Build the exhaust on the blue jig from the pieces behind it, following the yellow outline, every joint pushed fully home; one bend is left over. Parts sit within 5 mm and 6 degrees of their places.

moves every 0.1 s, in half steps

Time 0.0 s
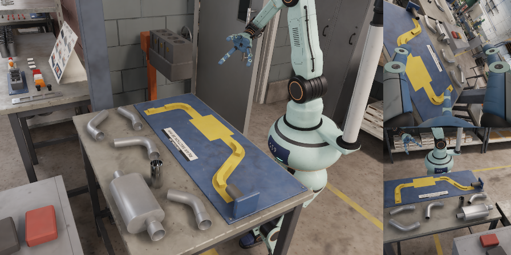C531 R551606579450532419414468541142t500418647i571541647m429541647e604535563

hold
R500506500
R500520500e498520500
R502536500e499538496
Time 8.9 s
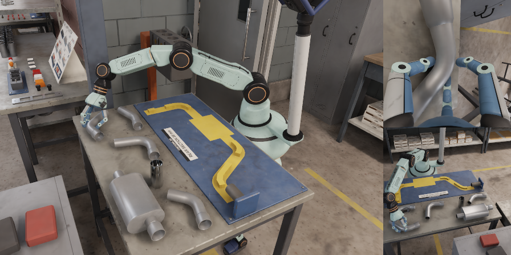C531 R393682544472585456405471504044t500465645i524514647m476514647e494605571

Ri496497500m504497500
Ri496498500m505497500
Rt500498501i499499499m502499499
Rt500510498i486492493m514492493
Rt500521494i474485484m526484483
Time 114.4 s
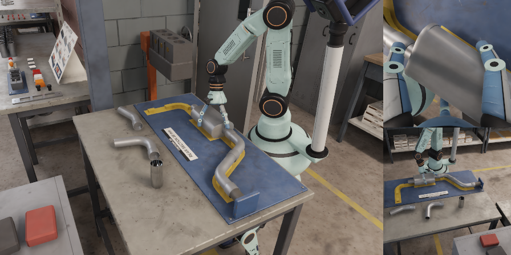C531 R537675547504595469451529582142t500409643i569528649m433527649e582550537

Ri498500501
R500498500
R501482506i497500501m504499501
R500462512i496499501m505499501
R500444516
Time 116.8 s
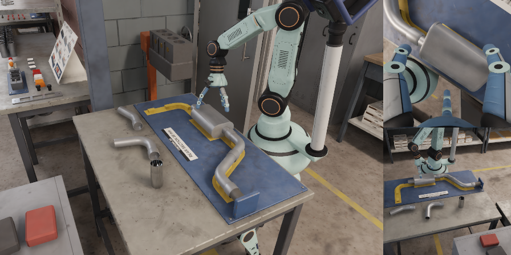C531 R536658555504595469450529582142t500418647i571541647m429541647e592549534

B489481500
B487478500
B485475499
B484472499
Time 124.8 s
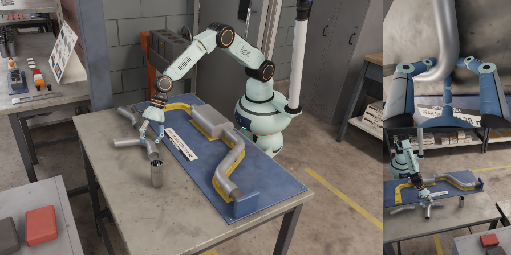C531 R462683518476584452540553575036t500469646i520514643m482514643e537588594

Rt500531485i472482484m526482483
Ri485480489m515480488
Rt500530485i492479491m508479491
Ri493478492m507478492
Ri494478492m506478492
Ri495478492m505478492
Ri496478492m504478492
Ri497477493m503478493
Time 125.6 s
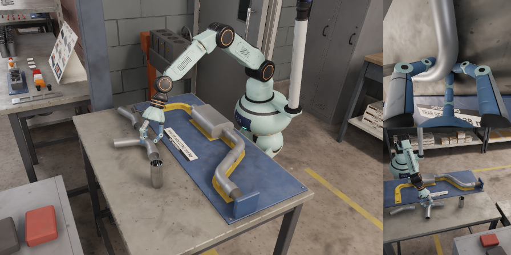C531 R462683518476584452540554574029t500467646i512513641m489512641e537588594

Ri498477493m502478493
Rm501477493
Rt500533484i499477493m500477493
Ri500477494m499477494
R500502500i501477494m498477494
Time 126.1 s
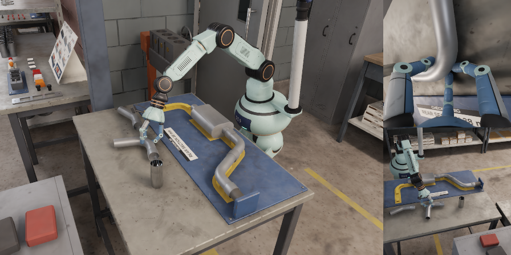C531 R462683518476584452540554574029t500466646i512512641m488511641e537588594

R503482507
R505462519
R512450544
R522454570
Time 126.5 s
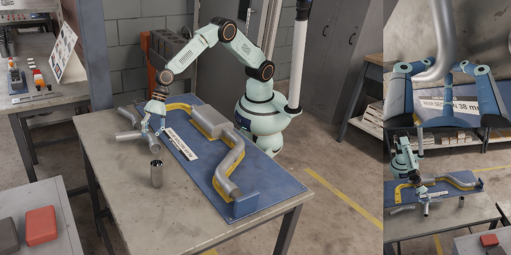C531 R464676525477585452540553575030t500466646i513511642m488511642e539582598

R528462585502498502500
R529468591504494503500
R528474595506494501500
R530476597506494501500
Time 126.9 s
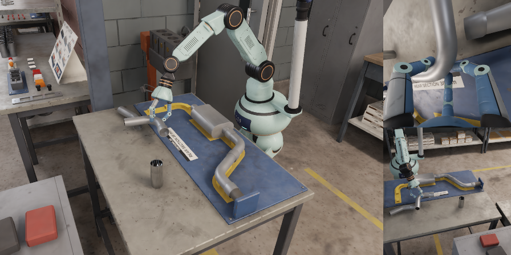C531 R469670542477586454537552577030t500466646i513511642m487511642e547570609

R530478597506492503500
R530478599506492503500
R530478597506494501500
R530478597506494501500
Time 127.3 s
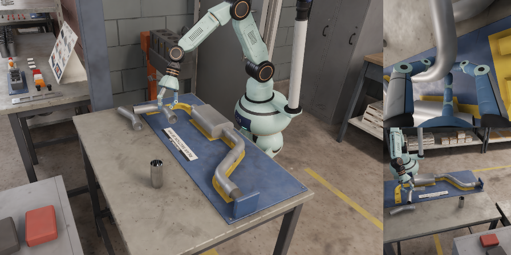C531 R477665566478587456532549581030t500466646i514511642m487511642e555561618

R530480597506492503500
R532480598506492503500
R532480600506494501500
R530480599506494501500
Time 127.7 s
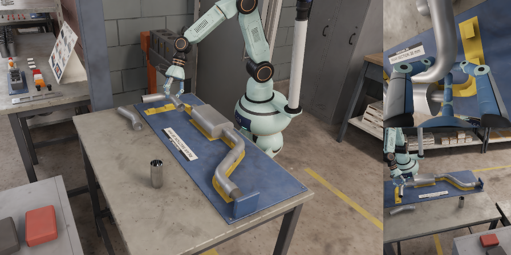C531 R483661587479588458527546584030t500466646i514511642m487511642e565556626

R530484597506492501500t500535483m499478494
R530486597506492501500
R529492593506494501500
R526502585504496503500
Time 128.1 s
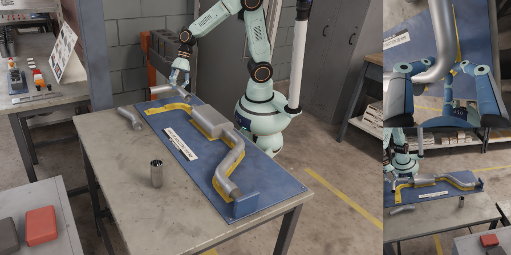C531 R489659608480590460522544587030t500466646i514511642m487511642e572553630

R523522566
R520542541502498500500
R516552514
R512548498
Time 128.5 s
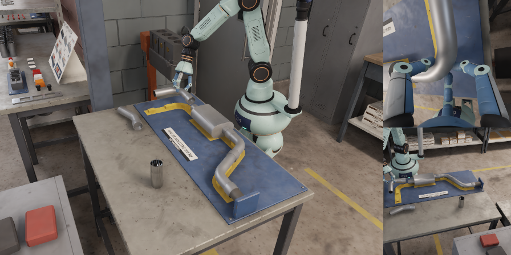C531 R493669615480590461521543588030t500466646i514511642m487511642e570553631

R507528493
hold
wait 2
Rt500535482i501478493m498478494
hold
